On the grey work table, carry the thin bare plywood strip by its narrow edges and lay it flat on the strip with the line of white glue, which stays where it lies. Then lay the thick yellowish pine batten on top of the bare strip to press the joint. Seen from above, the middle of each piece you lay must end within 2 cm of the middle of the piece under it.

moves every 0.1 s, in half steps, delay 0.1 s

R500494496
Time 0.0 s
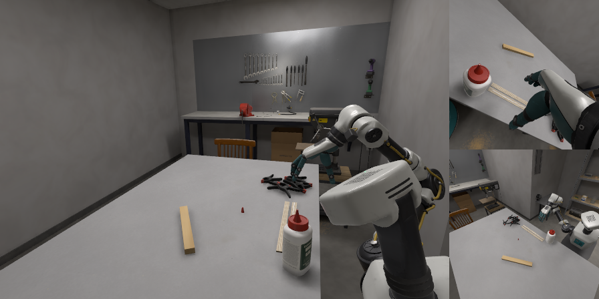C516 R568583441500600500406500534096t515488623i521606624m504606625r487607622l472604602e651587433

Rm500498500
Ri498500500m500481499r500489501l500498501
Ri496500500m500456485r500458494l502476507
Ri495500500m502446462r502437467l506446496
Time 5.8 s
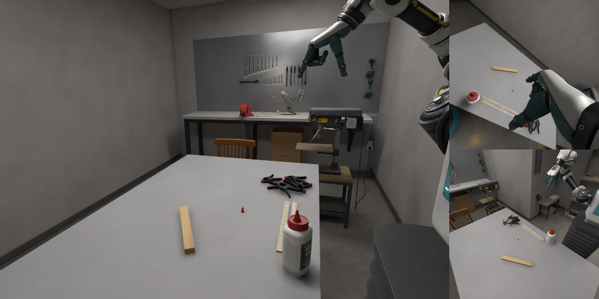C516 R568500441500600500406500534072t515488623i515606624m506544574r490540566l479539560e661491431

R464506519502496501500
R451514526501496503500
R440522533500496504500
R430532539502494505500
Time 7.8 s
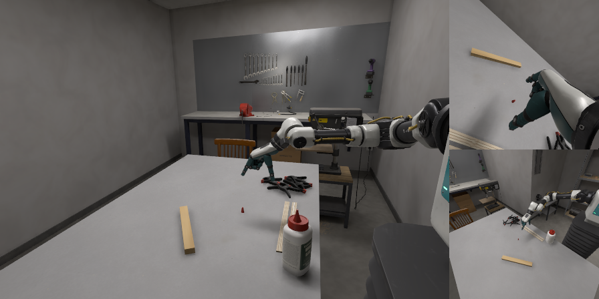C516 R529598479491600503405490529072t515488623i515606624m506544574r490540566l479539560e635552449

R555616487505502491500
R553598484505500491500
R547580485504500493500
R540564486503500495500
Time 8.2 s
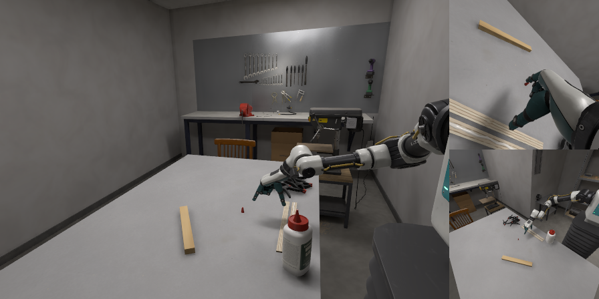C516 R540623477496600506405494530072t515488623i515606624m506544574r490540566l479539560e641564442

R529544489
R519526490501500498500
hold
hold
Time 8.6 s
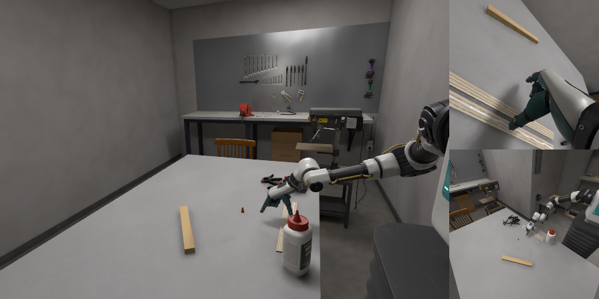C516 R547633475498600507405496530072t515488623i515606624m506544574r490540566l479539560e644568438

hold
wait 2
R497494496
hold
hold
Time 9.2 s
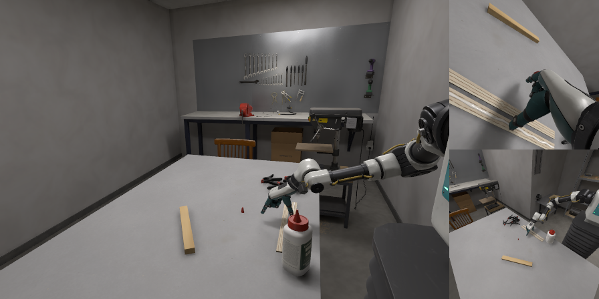C516 R547633475498600507405496530072t515488623i515606624m506544574r490540566l479539560e645568438

hold
R499500497t500508502i500493502
R497506496t500512502i500489502
R497508496t500512501i500487501
R499510497t500510498i500489495
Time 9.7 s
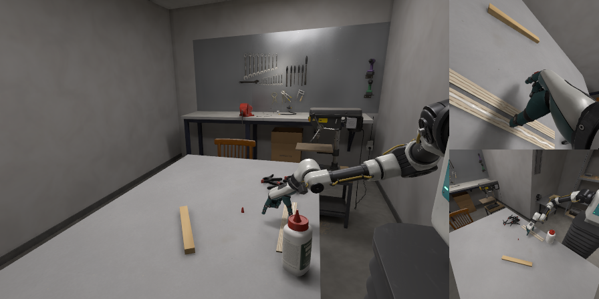C516 R547634474498600507405496530061t515495625i515598626m506544574r490540566l479539560e644569437

R499510497t500507496i500495497
R499510497t500505500i500495500m500500499r500500499l500500499
R498510499t500499501i500499498m501500500r499500500l501500500
R498510499t500501497i500499498m500500501r499500500
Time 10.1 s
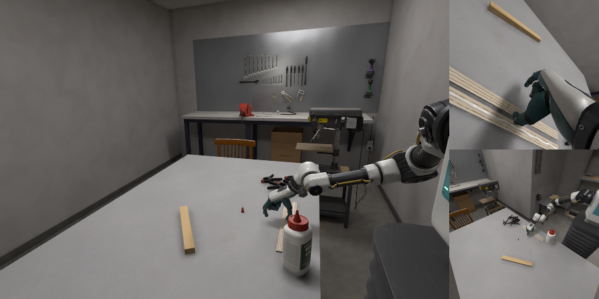C516 R547636474498600507405496530045t515506623i515588623m506544574r490540566l479539560e644572435

R499510497t500503500i500498500m500500499r500500499l500500499
R499508497t500500499i500501499m499500500r501500500l500499500
R499508497t497500498l500500501
R498508499t498499497m500500501r500500501l500500501
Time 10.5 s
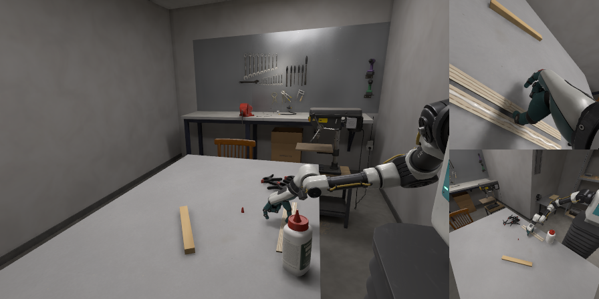C516 R547639474499600507405496530042t515507623i515585622m506544574r490540565l479539559e643575433

R498508499t497500498
R498506499t500500499
R498504499t502500500
R496504500t502500500
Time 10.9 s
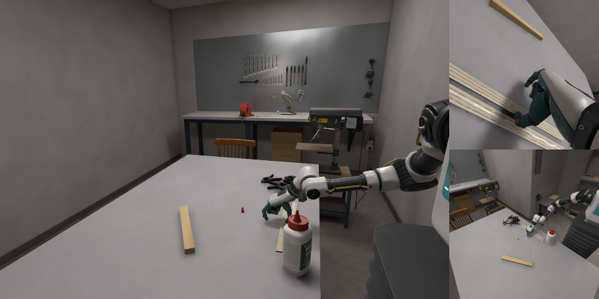C516 R546641474498600507405496530044t513506620i516587620m506544575r490540566l478539560e642577432

R486504504t501501500
R474504506
R463504509t502502499
R460504510
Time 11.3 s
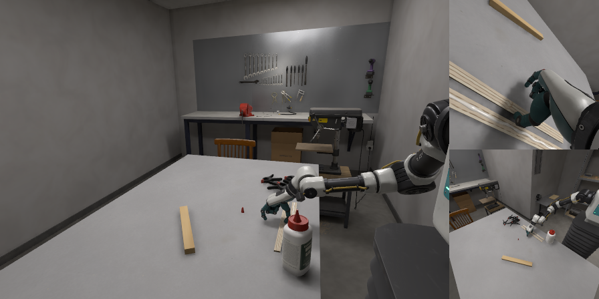C516 R544641475499600507405497530044t514506620i516587620m506544575r490540566l478539560e639580431

R471502507t502501499
Rt501503497i500495493
R505500498t501512488i501488487
R515498494t501512489i501489489
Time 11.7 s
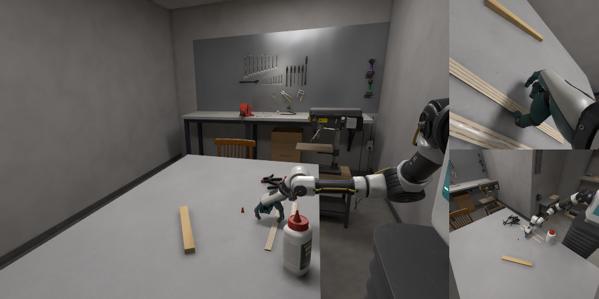C516 R539641477499600507405497530041t515508618i516585619m506544575r490540566l478539560e633584429

R523496492t501509492i501491495
R522496489t501506497i500497499
R519500490t500503499i500497500
R511504492t500502500
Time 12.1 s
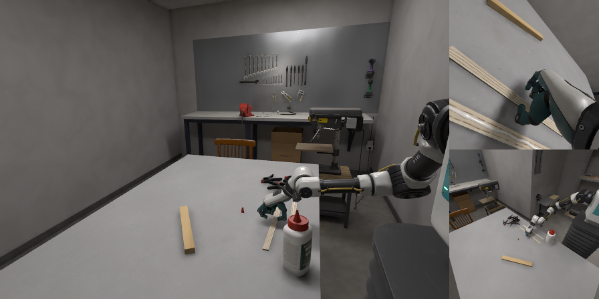C516 R543641476499600507405496530022t517521607i517572608m506544575r490540566l478539560e638581430

R505510496t500497500
R502512497t500500499i500496499m500500498r500500498l501500498
R499512497t501500500i500500499m500500499r500500499l501500500
R498512499t500503500i500498499l500500499
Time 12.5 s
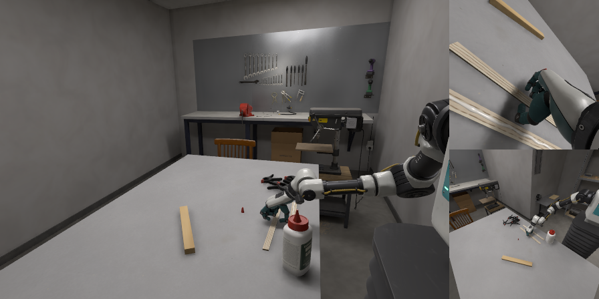C516 R545643475498600507405496530020t516521606i517570608m506544574r490540566l479539560e639581429

R498510499t500501500i500502500m500500501r500500501l500500501
R499508497
R499504497
hold
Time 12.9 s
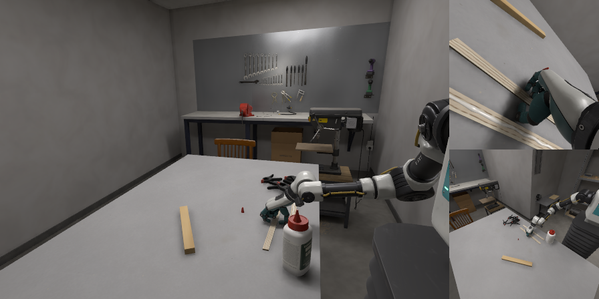C516 R544646475498600507405496530019t516523605i517570607m506544574r490540566l479539560e638583428

Rt501500501i500500501
Rt501504501i500496501
hold
Rt501504501i500495501
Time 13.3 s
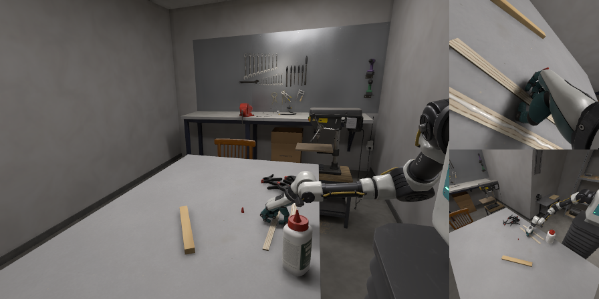C516 R544646475498600507405496530016t517525606i517569607m506544574r490540566l479539560e638583428

Ri501495501
Ri501495500
Rt501502500i501495500
Rt500503500i500495500
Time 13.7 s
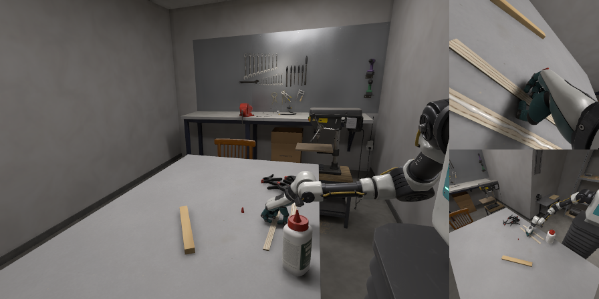C516 R544645475498600507405496530010t517528606i518563608m506544574r490540566l479539560e638583428

Rt500499500i499500500
Rt500501500i500498499m500500499r500500499l500500499
Rt501503499m500500497r500500497l501500497
R501502498i501497499
R501494498i501496499m500500497r500500497l501500497
R498486499m500500497r500500497l500500497
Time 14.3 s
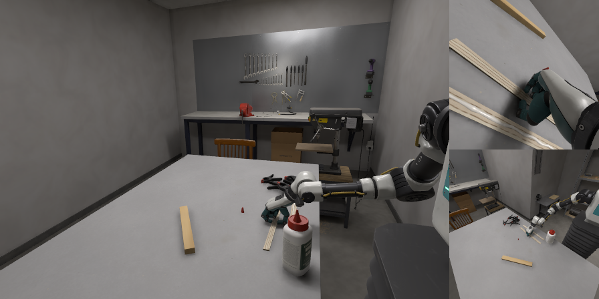C516 R545646475498600507405496530008t517530606i518563607m506544572r490540564l479539557e638583428

R497472498
R497464496t499502499m500500497r500500497l500501498
R499472497
Rm500500497r500501498l500501498
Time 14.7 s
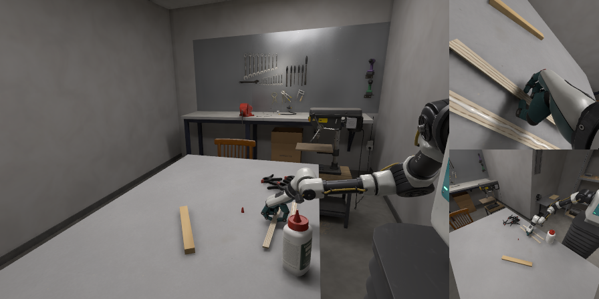C516 R544642475498600507405496530008t518530606i518562608m506544568r490540560l479539554e640580431

hold
hold
R512494495m500501499r499501499l500501499
R528492490
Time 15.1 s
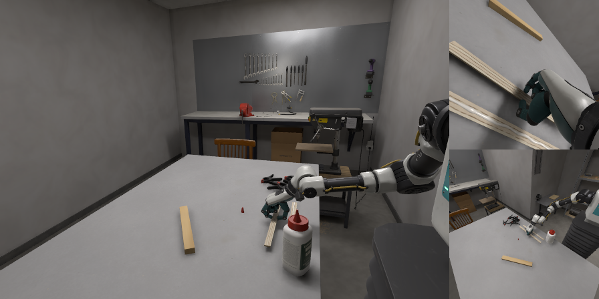C516 R544640475498600507405496530008t517530607i518562608m506544565r490541558l479540553e640579431

R550492484
R564496480
R562502479
R552510481500498500500
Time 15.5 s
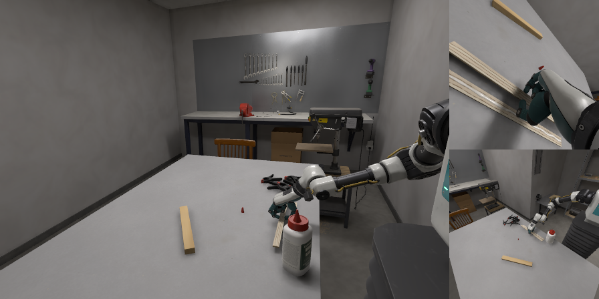C516 R553639473498600508405496530008t517530607i518562608m506545565r490541558l478541552e649566437

R527514488
R510516494
R499512497
R499508497
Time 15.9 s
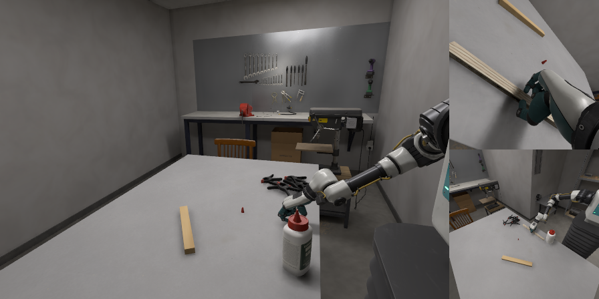C516 R560642470498600508404496529008t517530607i518562608m506545565r490541558l478541552e653559438

hold
hold
hold
hold
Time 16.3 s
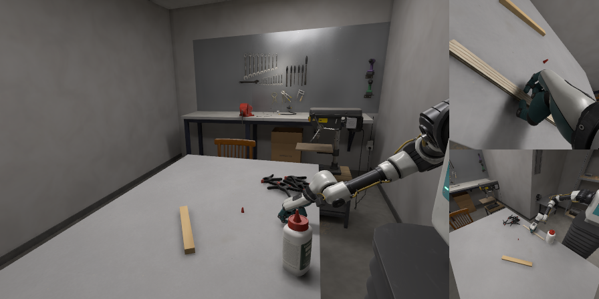C516 R560644470498600508404496529008t517530607i518562608m506545565r490541558l478541552e653562436

hold
R500500500
hold
hold
hold
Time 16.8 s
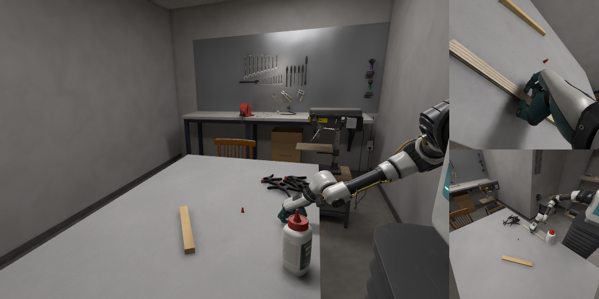C516 R560644470498600508404496529008t517530606i518563608m506545565r490541558l478541552e653562436

Rt500501499i500498499
Rt500499500i500499500
Rt500498500i500502500
Rt500495500i500504500
Rt499493500i499508500m500499502r500500502l500500502
Rm500499505l501498503
Rt500498500m500500506r500499506l501498503
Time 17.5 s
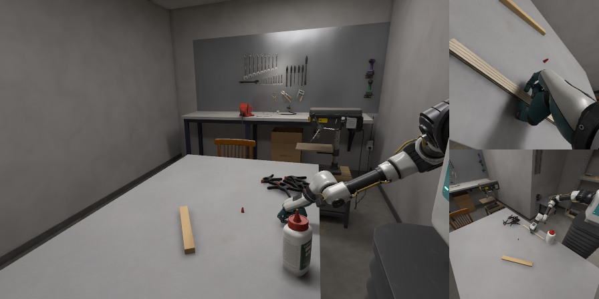C516 R560644470498600508404496529016t517525606i518567608m506544565r490541558l478541552e653562436

Rm500500506l500499502
R499490497501500498500m500500504r500500504l500500502
R499480497504500497500i500499499m500500503r500500502
R489466496508500498500r500500502l500500502
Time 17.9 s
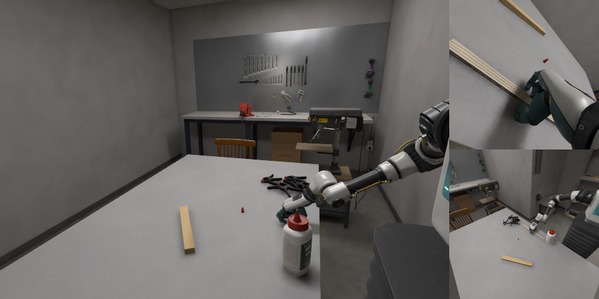C516 R560644470498600508404496529019t517523606i517571608m506544573r490540564l478539556e653562437

R469452494511500497500m500500501
R456446494511500497500l500500502
R454450497511500497500
R465464497508500498500l501500501
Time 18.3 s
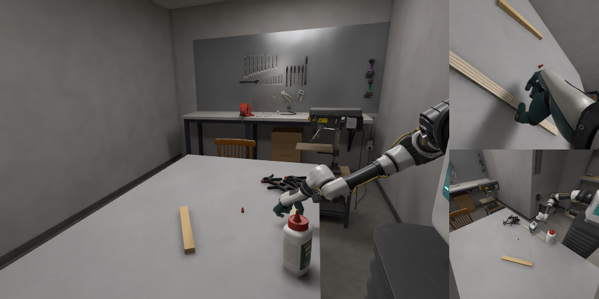C516 R556636470500599514404496529019t517523606i517570607m506544574r490540566l478539558e651558440

R481482496
hold
hold
hold
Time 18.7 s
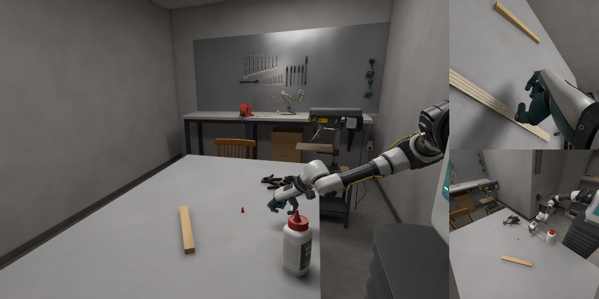C516 R551632470502598517404496529019t517523606i517570607m506544574r490540566l479539559e649561439

Rt500500502i499501503m500500501
Rt501495509i500508511m499501512
Rt502482516i501521517m499513533
Rt499473515i505529513m499543546
Rt500472507i506523504m501557535
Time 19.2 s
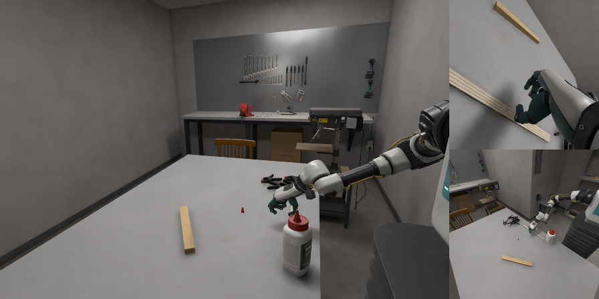C516 R551632470501598517404496529032t518516616i517581620m505545590r490540566l479539559e649561439

Rt498482500i503511499m501540515
Rt498492498i503503499m501522501
Ri502504499m501510500
hold
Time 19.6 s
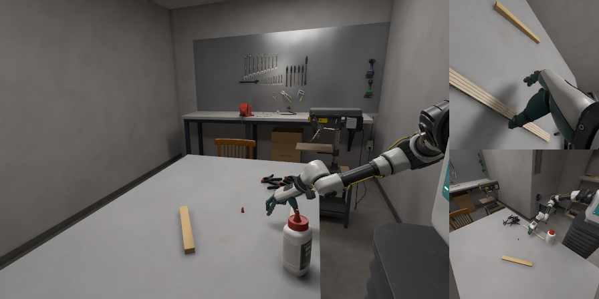C516 R551632470501598517404496529096t516489623i522602625m506600626r490540566l479539559e649561439

Rm500503500
R497496498t499508502i500496501m500496500
R487482486t500518502i500489501m500488500
R474466472t500516501i500487501
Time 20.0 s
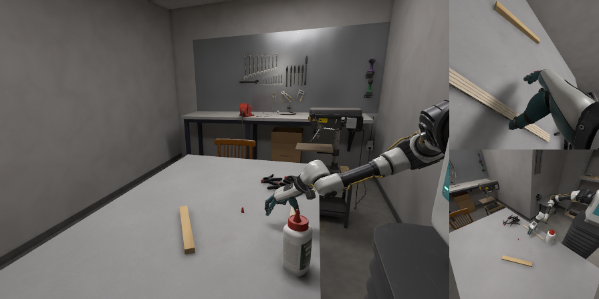C516 R551632470501598517404496529096t515489623i524604625m506605626r490540566l479539559e649561439

R457446453503500499500t500511500i500489500m500489500
R444434439503498499500t500510500i500490500m500489500
R432430433503496499500t500506500i500490500m500488500
R425432433505496498500t500505500i500497500m500495500
